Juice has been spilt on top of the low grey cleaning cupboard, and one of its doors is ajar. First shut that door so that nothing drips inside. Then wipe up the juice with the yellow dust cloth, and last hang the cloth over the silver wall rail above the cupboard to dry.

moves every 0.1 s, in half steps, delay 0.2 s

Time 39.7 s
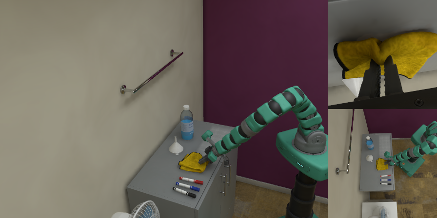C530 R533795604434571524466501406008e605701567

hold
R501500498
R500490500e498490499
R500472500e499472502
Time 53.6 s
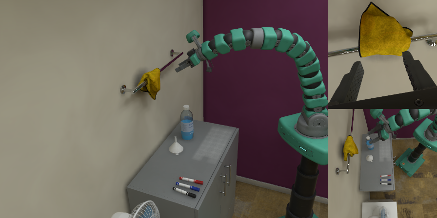C530 R508649615420553527469500405059e621613594

done
